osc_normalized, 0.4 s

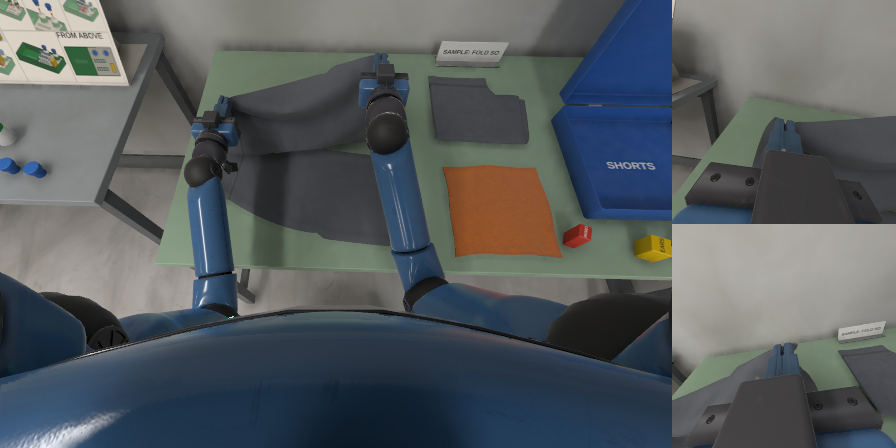R 682 -97 282, 99 -2 -11, -2 -100 0, 3. L 672 278 173, 99 -2 -11, -2 -100 0, 3. Base. Head 0 66. Camera 91 0 739, 41 0 -91, 0 -100 0

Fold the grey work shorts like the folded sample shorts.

[0.000, 0.000, 0.000, 0.000, -0.006, 0.000, 0.91, 0.004, 0.000, 0.000, 0.000, -0.012, 0.000, 1.00, 0.000, 0.000, 0.000, 0.000, 0.000]
